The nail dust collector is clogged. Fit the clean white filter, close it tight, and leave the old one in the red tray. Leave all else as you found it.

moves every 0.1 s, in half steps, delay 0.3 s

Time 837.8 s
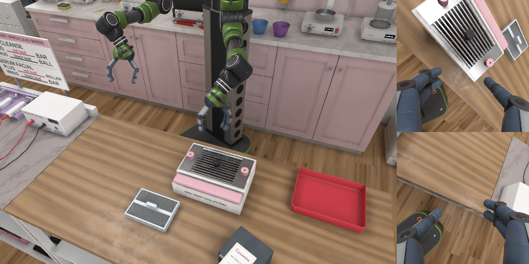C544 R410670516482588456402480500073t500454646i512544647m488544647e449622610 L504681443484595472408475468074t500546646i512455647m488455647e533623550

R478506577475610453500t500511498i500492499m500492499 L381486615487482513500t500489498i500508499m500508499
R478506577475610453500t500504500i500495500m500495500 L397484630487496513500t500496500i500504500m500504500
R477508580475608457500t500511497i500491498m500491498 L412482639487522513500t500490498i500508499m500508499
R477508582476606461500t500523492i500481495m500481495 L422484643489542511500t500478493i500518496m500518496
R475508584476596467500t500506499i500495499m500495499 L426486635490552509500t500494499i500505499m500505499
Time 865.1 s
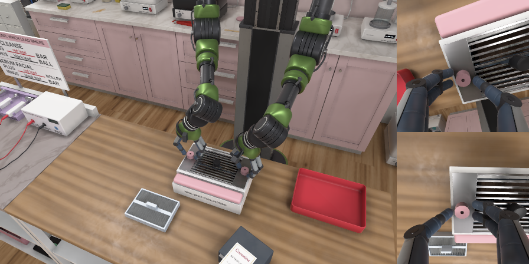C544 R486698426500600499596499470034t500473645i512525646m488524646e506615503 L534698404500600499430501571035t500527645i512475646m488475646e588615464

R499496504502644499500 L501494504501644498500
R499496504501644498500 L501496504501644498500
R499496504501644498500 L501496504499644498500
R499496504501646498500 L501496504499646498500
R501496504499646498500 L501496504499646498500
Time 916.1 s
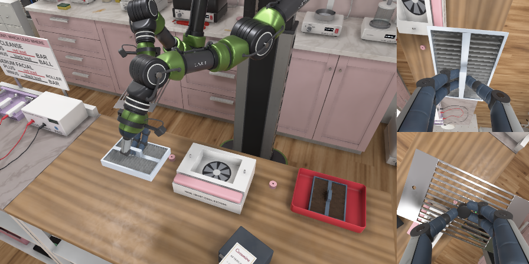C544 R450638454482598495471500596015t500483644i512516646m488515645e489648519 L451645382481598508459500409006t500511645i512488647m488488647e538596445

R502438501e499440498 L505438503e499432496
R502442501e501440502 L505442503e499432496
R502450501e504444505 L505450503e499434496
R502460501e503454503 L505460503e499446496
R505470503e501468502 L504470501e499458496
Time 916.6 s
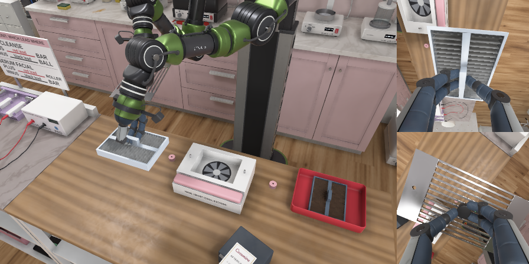C544 R450626454482598495471500596015t500483644i512516646m488515645e490637519 L451632382481598508459500409006t500511645i512488647m488488647e538585445

R505480503e499482498 L504480501
hold
hold
R502494501
hold
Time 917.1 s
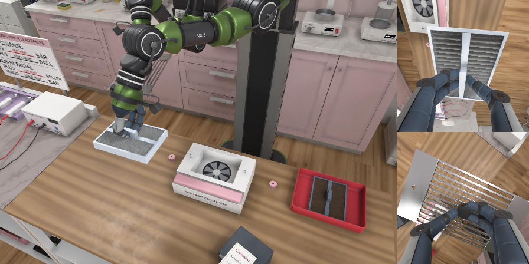C544 R450620454482598495471500596015t500483644i512515646m488515645e490628520 L451626382481598508459500409006t500511645i512488647m488488647e538576445

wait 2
L518510511
L533526520
L557552531
L575570543502500499500
L592588552
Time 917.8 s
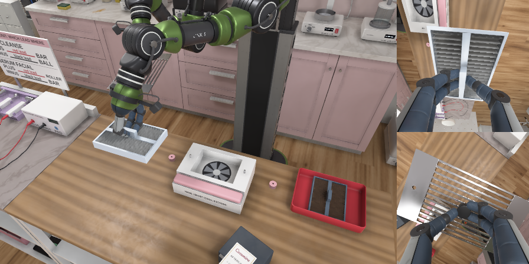C544 R450619454482598495471500596015t500483644i512516646m488515645e490628520 L451626382481598508459500409006t500511645i512488647m488488647e539577446

L603600560504500499500
L608606562506502498500
L610610564
L610610564505502496500
L612612563505502496500
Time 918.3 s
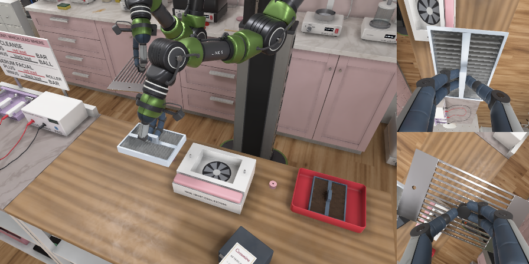C544 R450619454482598495471500596015t500483644i512515646m488515645e490628520 L464640390481598509459500409006t500511645i512488647m488488647e551599453

L612610563505502496500
L613610565505502496500
L610610564505500496500
L608608562
L598600557504500499500
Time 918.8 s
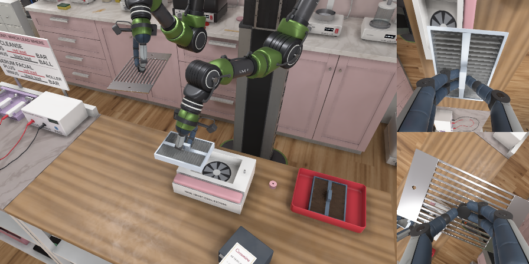C544 R450619454482598495471500596015t500483644i512515646m488515645e490628520 L483660400483598512458503409006t500511645i512488647m488488647e569618465

L583588549
L558572535
L535556521
L517536510
hold
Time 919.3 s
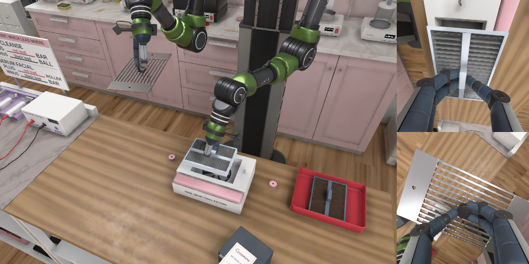C544 R450619454482598495471500596015t500483644i512515646m488515645e490628520 L505683413484598515458507409006t500511645i512488647m488488647e587628478

L505506503
hold
hold
hold
hold
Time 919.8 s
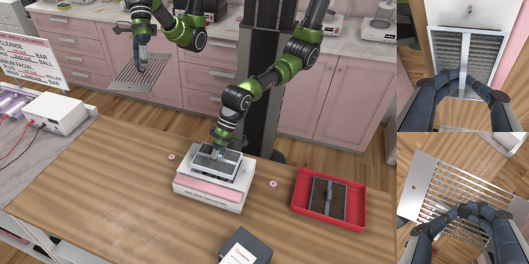C544 R450619454482598495471499596015t500483644i512515646m488515645e490628520 L510690415484598515458507410006t500511645i512488647m488488647e590629481

hold
L500498500
hold
L500498500
Li500517492m500517492
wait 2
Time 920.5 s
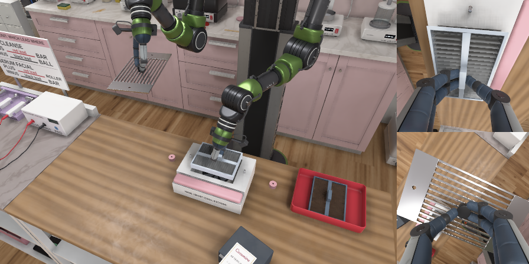C544 R450619454482598495471500596015t500483644i512515646m488515645e490628520 L510691415484598515458507409006t500511645i512488647m488488647e590629481

L502502499501500504500
L504504499502500508500
L504508499503500510500
L504510501503500510500
L504512501
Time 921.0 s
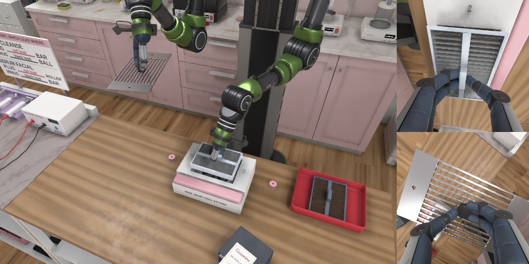C544 R450619454482598495471500596015t500483644i512515646m488515645e490628520 L509691415484597515458507410006t500511645i512488646m488488647e590629481

L502514501
L502512501500500500500
L502510501497500497500
L502510501496500493500
L501510502496500493500
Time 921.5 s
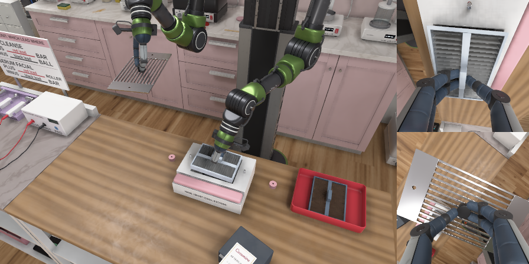C544 R450619454482598495471500596015t500483644i512515646m488515645e490628520 L510693415479596517458507410006t500511645i512488646m488488647e591629481

L499514502496500493500
L499520502
L499526504499500496500
L501530502
L501534502
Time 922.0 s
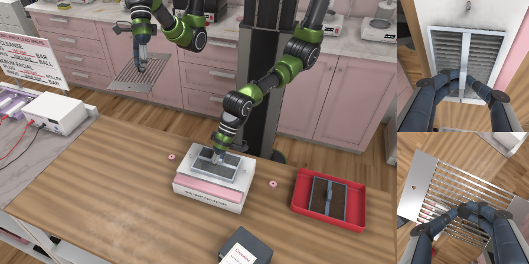C544 R450619454482598495471500596015t500483644i512515646m488515645e490628520 L510696415483597515458506409006t500511645i512488646m488488647e590629481

L502532501
L502528501
L502522501
L502516501
L502510501
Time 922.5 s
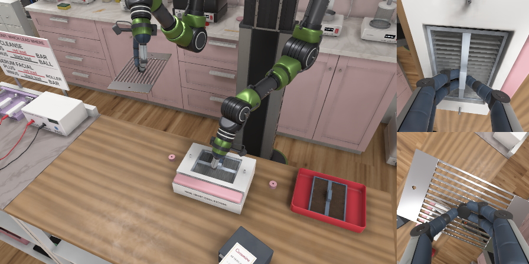C544 R450619454482598495471500596015t500483644i512515646m488515645e490628520 L509702415484598515458507409006t500511645i512488646m488488647e589629480

hold
hold
hold
Lt500487495i500513495m500513495
Lt500496498i500504498m500504498
Lt500501500i500499500m500499500
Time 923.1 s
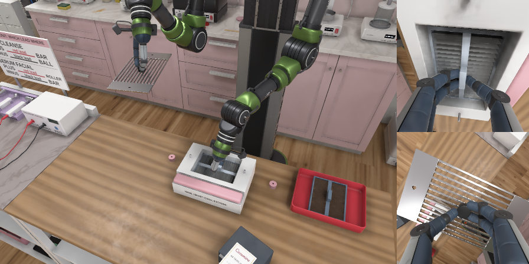C544 R450619454482598495471500596015t500483644i512515646m488515645e490628520 L509705415484598514458507409008t500512645i512487647m488487647e588628479

L502496501t500502500i500498500m500498500
L502478501t500503500i500497500m500497500
L502456501500498500500t500504500i500496500m500496500
L509432502494488502500t500513500i500489500m500489500
L520420503488472503500t500515500i500487500m500487500
L535426505484448509500
R506500500 L547436505479428512500
R517512493500498500500 L556454505476408519500
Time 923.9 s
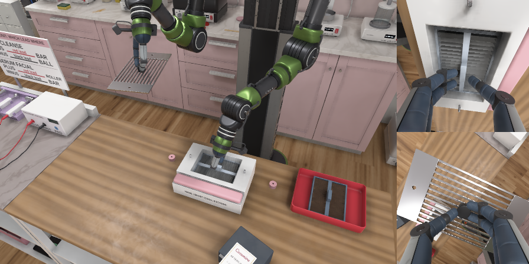C544 R450619454482598495471499596015t500483644i512515646m488515645e490628520 L510700415484598514459506409019t500518646i512482647m488482647e589629480

R531528485500496500500 L559464504478396525500
R552552470500488500500 L559474502482390532500
R571574459502476499500 L558480500490388536500
R587594448501460498500 L556486498499386538500
R598606442503444495500 L554488499508386541500
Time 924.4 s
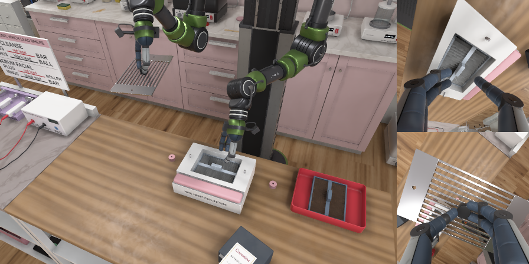C544 R451621453482598495470500596015t500483644i512515646m488515645e491628521 L518689415474596491506493400041t500530645i512472647m488472647e600632490

R602610441503432495500 L551490498516388541500
R600608442503422495500 L551494498522388541500
R596604445501418496500 L551494498529390542500
R595600446499414496500 L549496498533392541500
R593598446499414496500 L550496500535392542500
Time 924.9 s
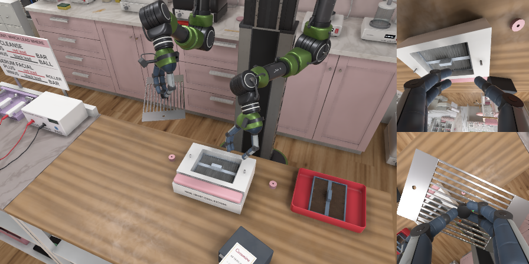C544 R469641441486599492442498581015t500483644i512515646m488515645e499630526 L529685414466588466579507439041t500530645i512471647m488472647e604632494

R593598446497414497500 L550496500536392539500
R596602445495416497500 L550496500538392539500
R600606442496418499500 L551496498538392539500
R603610439494426500500 L554498499536392537500
R601610439494438500500 L556498498534392538500
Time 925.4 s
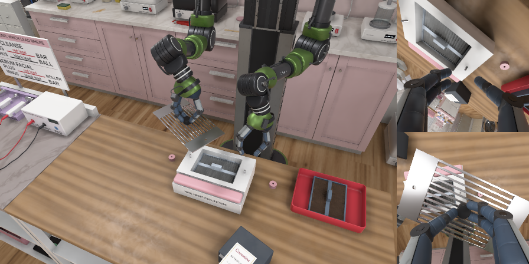C544 R485659431492599487409498542015t500483644i512515646m488515645e501630523 L538685413468586461593536503041t500530645i512471647m488472647e603632493

R589602449496456499500 L558498500532390539500
R572590460496472499500 L563496501528392540500
R547572474498484501500 L566496499522396539500
R525556486 L569498501517406537500
R511534495 L573504502511422532500
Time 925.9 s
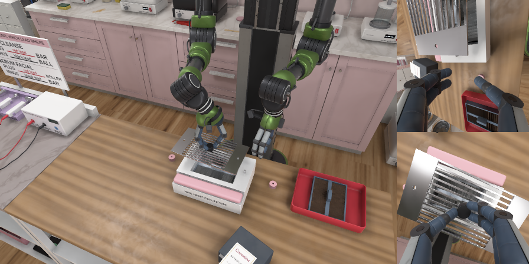C544 R506683418500598483400499495015t500483644i512515646m488515645e502628513 L549685412474588461545547576041t500530645i512471647m488472647e604632492

R502518501 L571512500507440525500
L554524501503462518500
L534532501
L515528502
L504516501500496500500
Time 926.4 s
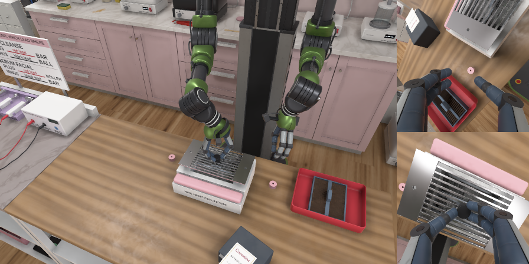C544 R510692415501598482401499490015t500483644i512515646m488515645e503626509 L563686412478587456487542590041t500530645i512471647m488472647e609632500

hold
L501500502
hold
hold
hold
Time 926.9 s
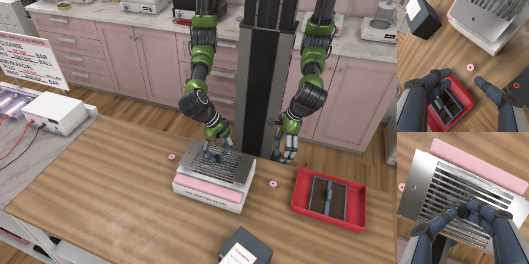C544 R510693415501598482401499490015t500483644i512515646m488515645e503626509 L566690411478587455480541589041t500530645i512471647m488472647e610632503

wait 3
R497500503499500498500
R495502504499500496500
R495504504
R497504503
R501504502
R501502502
R501504502
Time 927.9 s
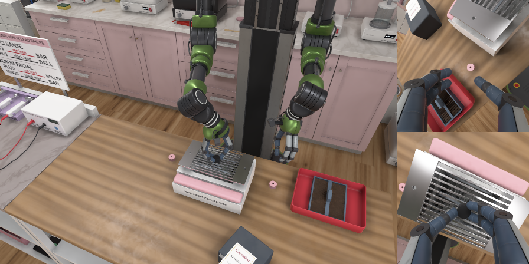C544 R510693415502598482401500490015t500483644i512515646m488515645e503626509 L566690412479587455480541589041t500530645i512471647m488472647e610632503

R501504502
R501506502
R501508502
R501512504
R501514504
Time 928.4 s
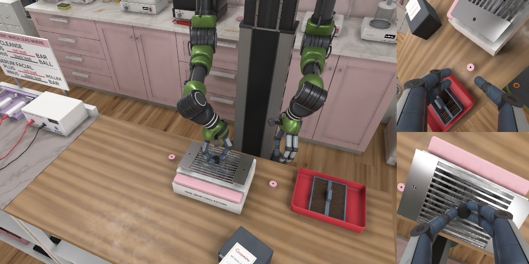C544 R510694415502598482401500490015t500483644i512515646m488515645e502626508 L566690412479587455480541589041t500530645i512471647m488472647e610632503

R501516502
R501514502
R501512502
hold
R501504502
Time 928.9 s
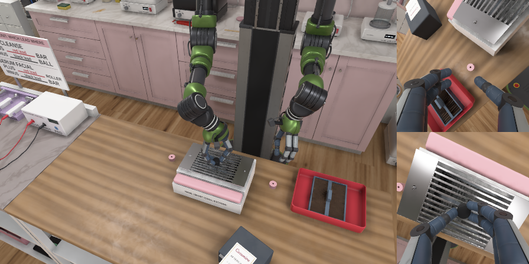C544 R510697415502598482401500490015t500483644i512515646m488515645e502626508 L566690412479587455480541589041t500530645i512471647m488472647e610632503

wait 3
Rt500511496i500490496m500491497
Rt500499500i500499500m500499500
Rt500498500i500501500m500501500
Rt500497500i500503500m500503500
Rt500497500i500504500m500504500
Rt500492500i500509500m500509500
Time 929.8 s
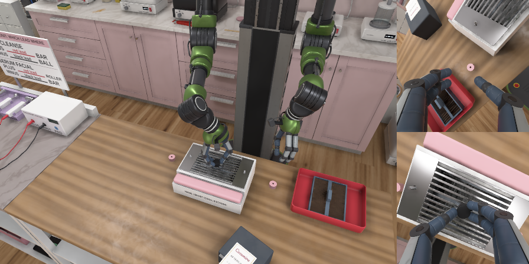C544 R510699415502598482401500490018t500481645i512517646m488516646e502626508 L566690412479587455480541589041t500530645i512471647m488472647e610632502

Rt500491501i500511501m500511501
Ri500508501m500511501
Rm500509501
R499500502t500498500m500507501
Ri500501500
Rm500504501
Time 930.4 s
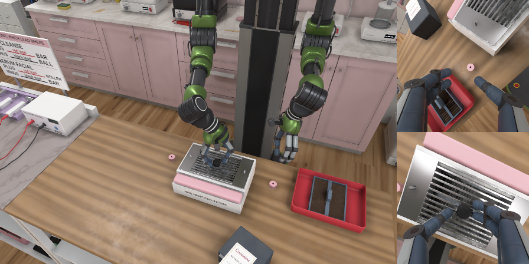C544 R510699415502598482401500490038t500472645i512527647m488526646e502626508 L566690412479587455480541589041t500530645i512471647m488472647e610632503

R499496502 L501494502
R499486502e499482496 L501484502e499484498
R501474502e499470496 L499472502e499472498
R501468502m500499500e498464494 L499468502e499466498
R501476502m500497500
Rm500496500 L501488502
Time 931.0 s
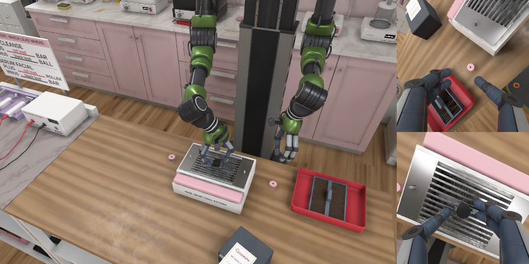C544 R510698416502598482401500490043t500470645i512529647m488532647e502625508 L566689412479587455480541589041t500530645i512471647m488472647e610632503

hold
hold
hold
hold
hold
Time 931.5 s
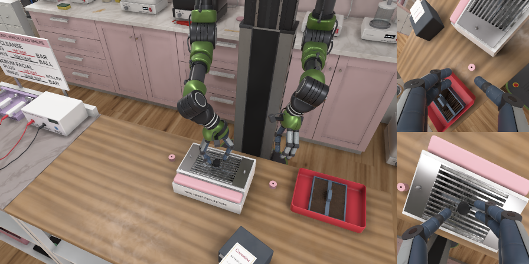C544 R510695415502598482401500490042t500470645i512529647m488529647e502621508 L566685412479587455480541589041t500530645i512471647m488472647e610627502

R499478504 L500506500501498502500
R494456508498496501500 L498516499502496501500
R472438519493484504500 L496524495507490504500
R447432534484466509500 L494528493512484505500
R427444548475446520500 L493528492516476506500
R415460558467428530500 L494528493521470507500
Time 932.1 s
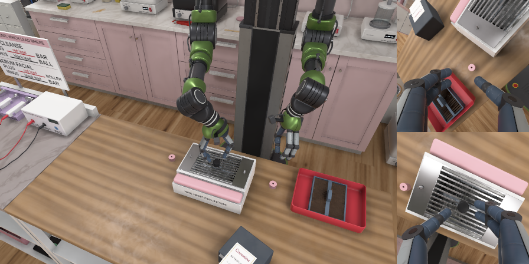C544 R509692416502598481401500489042t500470645i512529647m488529647e502621508 L566686411479587456479540589041t500530645i512471647m488472647e610627502

R413478561466416541500 L495526491525464507500
R415488560469408551500 L496528493527458507500
R421496556477406559500 L495528489531452506500
R424500553485404563500 L495530489533448505500
R425508549498402563500 L495530489535444505500
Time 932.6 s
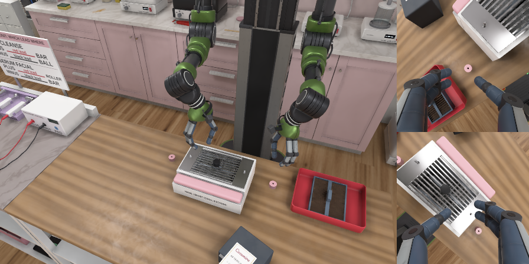C544 R496682423498594465412482457042t500470645i512529647m488529647e502625519 L565692410482591462464529589041t500530645i512471647m488472647e608628497

R424514547510402564500 L495532489534442503500
R428524546525402557500 L493532490531440499500
R429534543536402552500 L493532490530442497500
R436548537547402540500 L493532492528446496500
R441562532556402529500 L495530491524450495500
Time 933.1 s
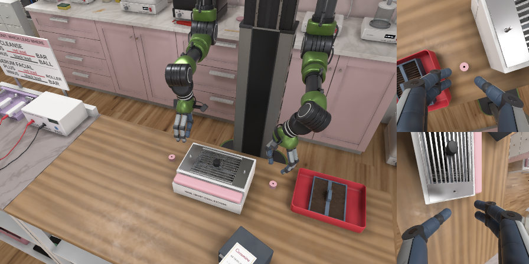C544 R479683434489587453475451416042t500470645i512529647m488529647e504627529 L564699407490598480431508572041t500530645i512471647m488472647e605627488

R451576527561408516500 L496532493520456496500
R460586520562416505500 L496534493515462496500
R471596515554430499500 L496538495512472497500
R480600510544446495500 L496540495508480498500
R490590509528466496500 L499538498
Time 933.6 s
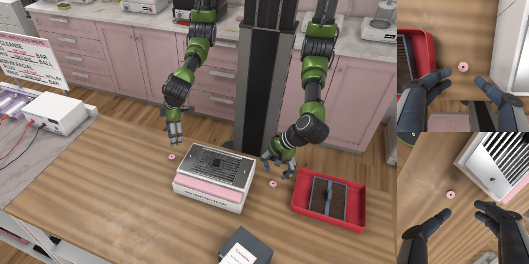C544 R468694441494597477542482411042t500470645i512529647m488529647e502625522 L563706406498600495411500545041t500530645i512471647m488472647e603626481

R496572507 L500530500
R500544506506492498500 L501520502
hold
hold
hold
